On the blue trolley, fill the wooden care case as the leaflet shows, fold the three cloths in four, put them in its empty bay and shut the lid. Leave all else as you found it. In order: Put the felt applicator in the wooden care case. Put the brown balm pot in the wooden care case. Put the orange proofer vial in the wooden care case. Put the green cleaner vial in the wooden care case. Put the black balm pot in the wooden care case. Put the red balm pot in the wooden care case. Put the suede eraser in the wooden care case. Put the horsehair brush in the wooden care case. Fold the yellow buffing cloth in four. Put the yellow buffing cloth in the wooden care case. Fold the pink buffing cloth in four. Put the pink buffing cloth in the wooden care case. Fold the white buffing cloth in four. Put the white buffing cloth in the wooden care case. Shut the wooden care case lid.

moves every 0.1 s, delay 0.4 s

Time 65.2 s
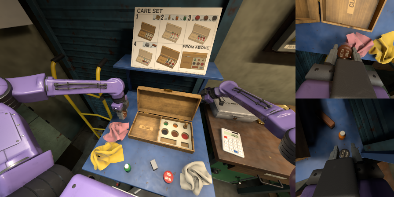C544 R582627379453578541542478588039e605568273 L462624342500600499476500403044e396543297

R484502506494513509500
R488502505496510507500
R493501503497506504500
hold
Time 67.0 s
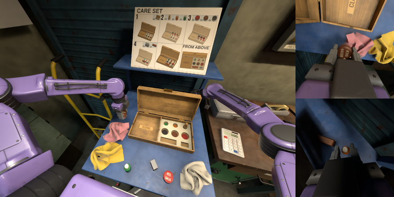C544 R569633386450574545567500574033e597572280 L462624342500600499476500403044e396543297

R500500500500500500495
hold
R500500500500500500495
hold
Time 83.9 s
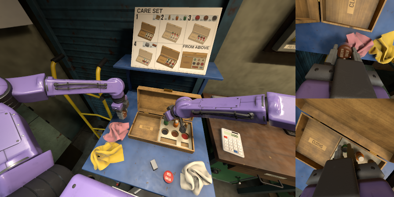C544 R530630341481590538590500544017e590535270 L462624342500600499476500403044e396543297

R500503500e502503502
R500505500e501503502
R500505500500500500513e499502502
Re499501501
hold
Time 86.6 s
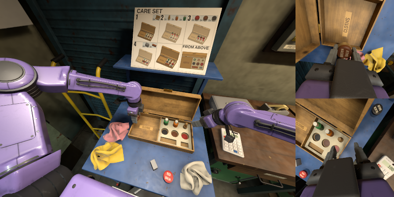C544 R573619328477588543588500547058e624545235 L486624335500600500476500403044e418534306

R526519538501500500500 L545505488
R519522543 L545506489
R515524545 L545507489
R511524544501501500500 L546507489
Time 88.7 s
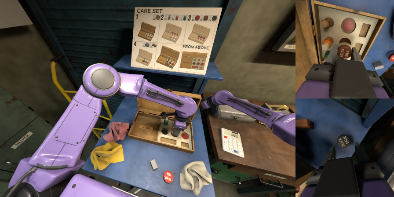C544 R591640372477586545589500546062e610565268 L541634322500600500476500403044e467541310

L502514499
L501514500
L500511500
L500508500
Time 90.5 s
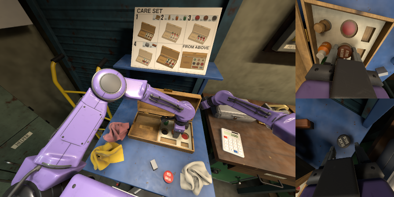C544 R591640372477586545589500546062e610565268 L542642322500600500476500403044e470545310

hold
L499496500
L499491500e495497501
L500482500
L500476499
L499474495
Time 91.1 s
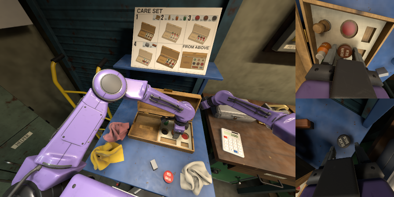C544 R591640372477586545589500546062e611565268 L542643322500600500476500403052e470545311

L496475488500500500503
L492481476
L489487465
L486493457e491481490
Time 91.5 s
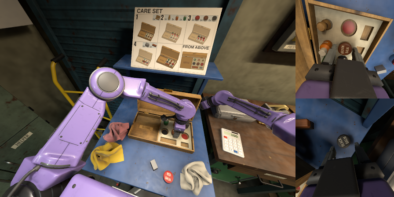C544 R591640372477586545589500546062e611565268 L542637322500600500476500403052e468542310

L484497454
L483500454
L483502454499500500504
L483503454
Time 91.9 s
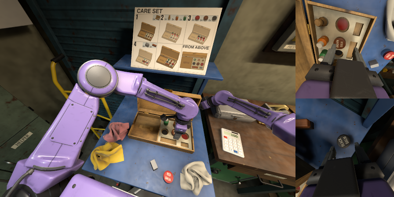C544 R591640372477586545589500546062e611565268 L539631313500600501476501403055e465535306

L483503453499500500505e500486487
R499500502 L483503453e501486487
R498501505 L483503454500500500507e503487486
R495503509 L483504455
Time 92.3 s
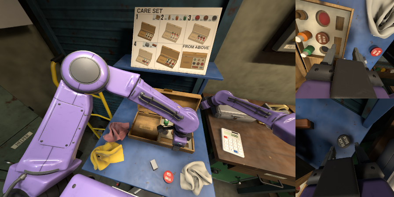C544 R591640372477586545589500546062e611565268 L533630298500600501476501403055e463529302

R493504512 L485505458
R492504514 L488510465
R493504514 L491515475
R494504512 L495517484
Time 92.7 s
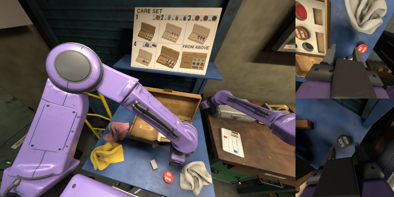C544 R591640373477586545589500546062e609566270 L528632282500600501476501403062e464524297

R495503510 L497514491
R497502506 L499509496
L499504498
hold
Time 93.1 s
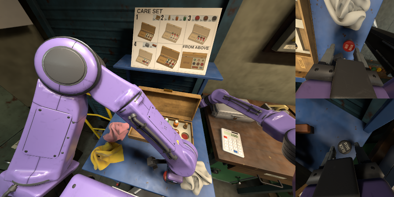C544 R589642378477586544589500546062e605569274 L524635271500600501476501403062e468522293

hold
L500500500
hold
L500501500
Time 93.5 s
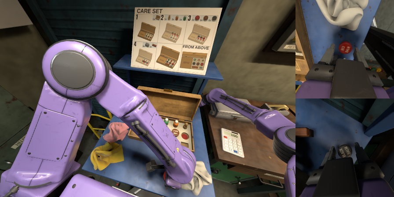C544 R588642379477586545589500546062e604570275 L523638269500600500476500403062e470523292

L500502500
L500505500
L500508500
R500500500500500500493 L500511499
L500512499
R500500500500500500495 L500511499
L500509500
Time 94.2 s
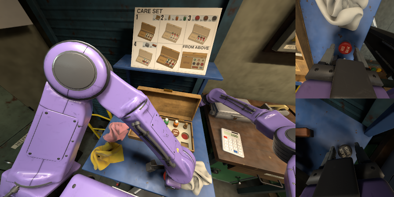C544 R588642380477586545589500546062e604570275 L523639269500600500476500403062e471523292

L500506500
hold
hold
hold
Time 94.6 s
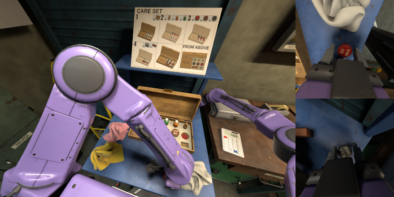C544 R588642380477586545589500546050e604570275 L523643269500600500476500403062e474525291

R500500500500500500493 L500500500500500500493
hold
R500500500500500500493 L500500500500500500493
hold
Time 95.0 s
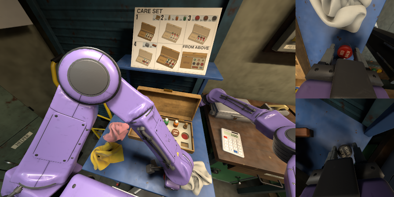C544 R588642380477586545589500546050e604570275 L523644269500600500476500403062e475525291

L500500500500500500493
hold
L500500500500500500493
hold
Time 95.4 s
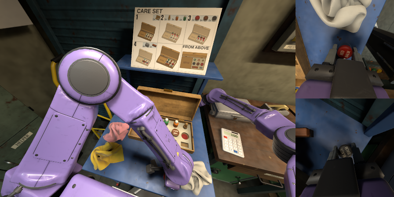C544 R588642380477586545589500546044e604570275 L523645269500600500476500403049e475525291

hold
hold
R501496497 L500492500
R503491493 L500483502e485496506
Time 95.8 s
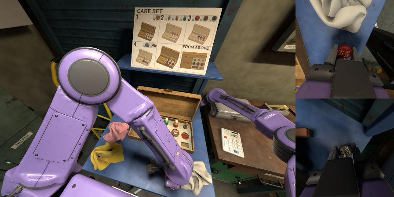C544 R588642380477586545589500546044e604570275 L524645269500600500476500403044e475525291

R507486487 L501470504
R509485480 L502463506
R512486474 L508466514
R512489471 L514475523
R512490469 L521486533
R511491469 L524493538
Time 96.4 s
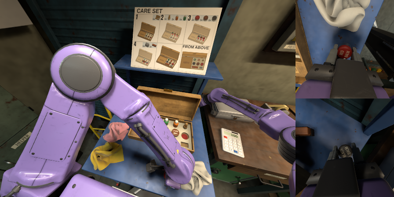C544 R589639377477586545589500546044e607566271 L524638270500600500476500403044e468522293

R509489469e520489471 L526496541e504517516
R506486469 L526497541
R504484469 L526497542
R503484471 L526498542
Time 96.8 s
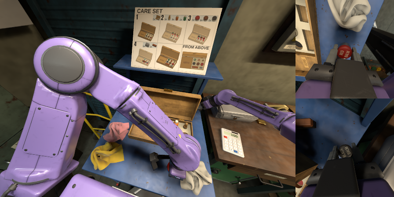C544 R593635367477586545589500546044e615560262 L529630278500600500476500403044e465524297

R502486475 L527500541
R502490481 L528501540
R501494489 L528503540e517524510
L528505539
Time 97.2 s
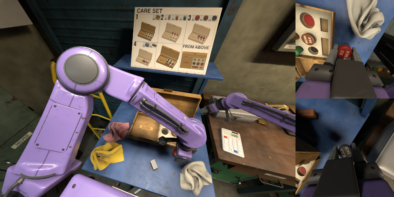C544 R595631357477586545589500546044e621556252 L538629292500600500476500403044e467530301

L527508538
L525509535
L519509526
L513509517
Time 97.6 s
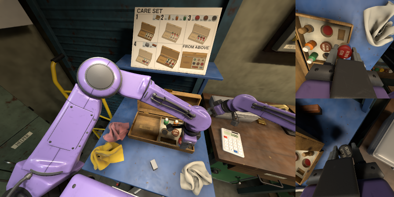C544 R596628351476586545589500546044e623554248 L547629306500600500476500403044e473538305

L506506509
hold
hold
hold
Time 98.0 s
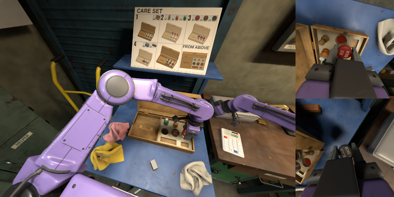C544 R596628351476586545589500546044e622554247 L555632316500600500476500403044e478545306

L501502499
L501505499
L502510499
L501513500
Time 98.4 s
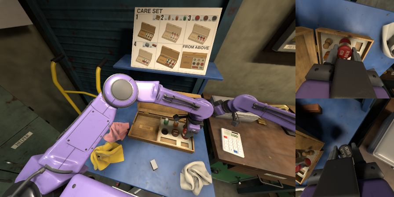C544 R596628351476586545589500546044e623554248 L556634318500600500476500403044e479546306

L501514500
L501513500
L500510500
L500508500
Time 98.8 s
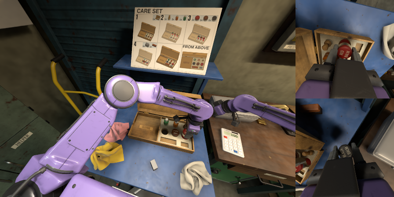C544 R596628351476586545589500546044e623554248 L556636318500600500476500403044e480548306

hold
L500504499
hold
hold
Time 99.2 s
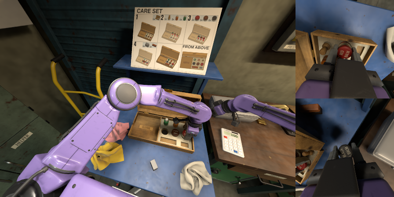C544 R596628351476586545589500546044e622554248 L556640318500600500476500403044e481550306

hold
hold
L500501500
L500503500
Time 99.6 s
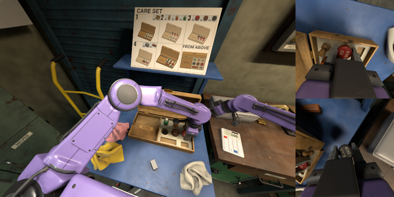C544 R596628351476586545589500546044e623554248 L556641318500600500476500403044e481550306

L500504500
L499504500500500500510
L499503500500500500508
hold
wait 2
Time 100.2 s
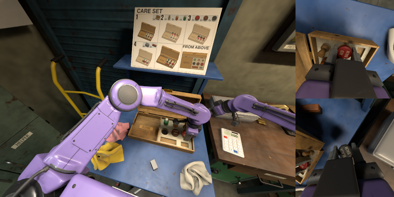C544 R596628351476586545589500546044e623554248 L557642318500600500476500403046e482551306

hold
L500496500e498501502
L500490500
L500481500
L499474499500501500500
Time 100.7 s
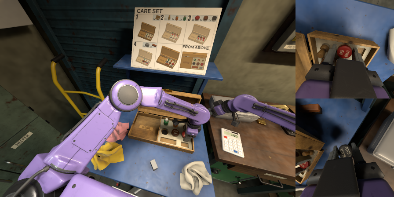C544 R596628351476586545589500546044e623554248 L556643318500600500476500403052e482551306

L494473495500503500500
L488476488500505500500
L479482479500508500500
R499499498500499500500 L471488472500511500497
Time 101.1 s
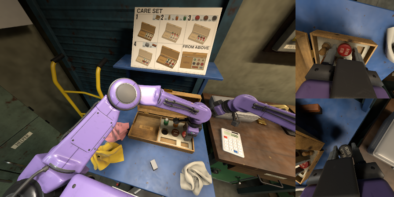C544 R596628351476586545589500546044e623554247 L556638318500600500476500403052e480549306

R496498492500497500500 L466493469500515500500e471480504
R491497485500493500500 L463497469500518501500
R484497473500488500500 L463500472499520501500
R479497464500483500500e512507475 L463502474499521501500
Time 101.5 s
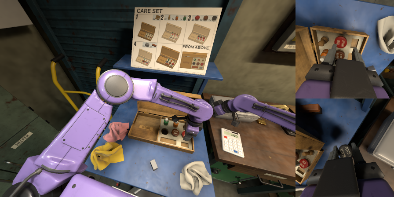C544 R596628351476586545588500547044e623554247 L551631312501600501468501405049e474541306

R476496457500481500500e513509471 L464502475499522500500
R474495454500480500500 L464502475500522500497
R472496455500479500500 L464502475500522500500
R470496459500479500500 L464503475500522501500
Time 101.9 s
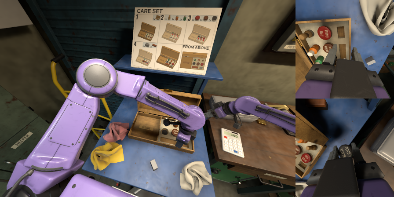C544 R592627343472586542583500556044e625555242 L538631302500600500448500414049e464536307

R465498467499479500500 L464503475500522501500e475499504
R460498475499479500500 L464503476500522501497
R455499481499478500500 L464503476500522501500
R453500485500478500500 L465504477499520500500
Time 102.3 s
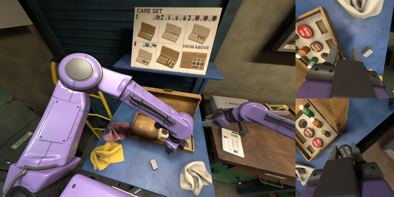C544 R583625329463586534567499574044e629558233 L526631294501600501428501431046e455534309

R453500486500479500500 L470508480499516500500
R454500488500481500500 L477513484499511500500
R453502494500485501500e489496528 L485515489500506501500
R453503501500490501500e486495532 L491514493
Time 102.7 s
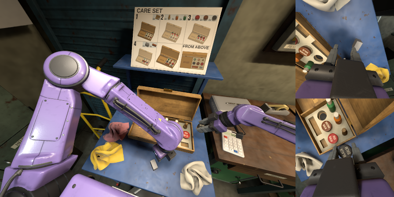C544 R569625321456587524547500588044e628556235 L514632286500600501413501451043e447533310

R452504507e482493535 L496509496
R452504511e478492537 L498505498
R451505512
R453506512
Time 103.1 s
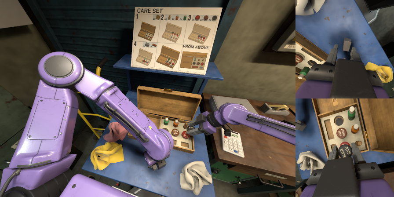C544 R553625319452587515529500596044e624555244 L508637282500600500408500460043e445534311

R459508511
R466510509
R476510507
R484509504
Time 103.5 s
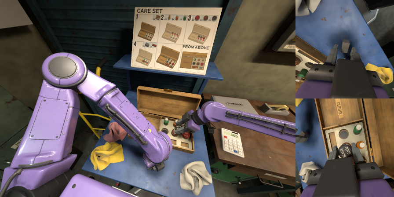C544 R537627323452587514527500596044e616552256 L508638281500600500408500460043e446535311

R491505502
R496502501
hold
hold
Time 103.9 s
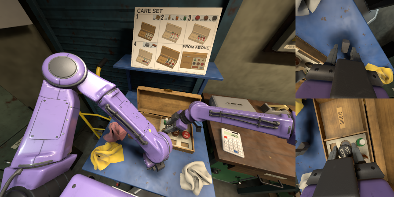C544 R527631325452586514528500596044e610551264 L508638281500600500408500460043e446535311

R499502501
R498505501
R496509502
R495512502
R495513502
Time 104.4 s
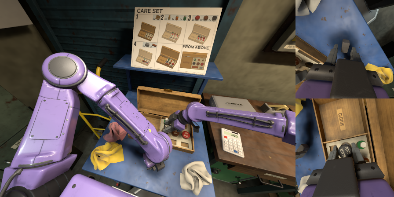C544 R526631325451586514528500596044e609551265 L508638281500600500408500460043e446535311

R497513501
R499511500e499507504
R500508500e501506502
R500505500
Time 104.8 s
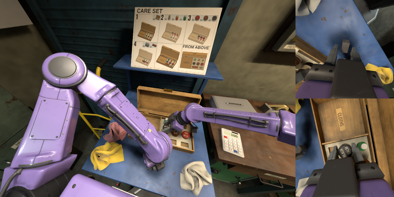C544 R525635326451586514528500596044e607552267 L508638281500600500408500460043e446535311

R500504500
hold
hold
hold
